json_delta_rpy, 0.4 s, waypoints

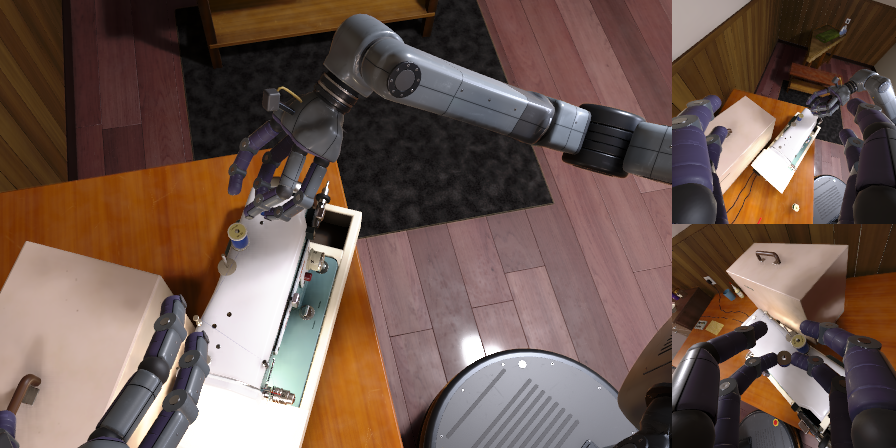R 669 249 411, 1 83 -55, 90 -25 -36, 39, tips 22 -29 176, 22 29 176, -22 17 173, -22 -17 173. L 520 540 717, 73 -44 -53, -42 -89 16, 151, tips 22 88 176, 22 -88 176, -22 -88 176, -22 88 176. Camera 301 485 1254, 28 -31 -91, -72 -69 2

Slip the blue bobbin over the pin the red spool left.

{"right": {"position": {"x": -4.5, "y": 48.3, "z": -1.2}, "rotation": {"roll": -3.8, "pitch": -13.5, "yaw": 10.6}, "index": {"index_x": 0.0, "index_y": 0.5, "index_z": -0.1}, "middle": {"middle_x": 0.0, "middle_y": -11.1, "middle_z": -4.3}, "ring": {"ring_x": 0.0, "ring_y": 11.1, "ring_z": -4.4}}}
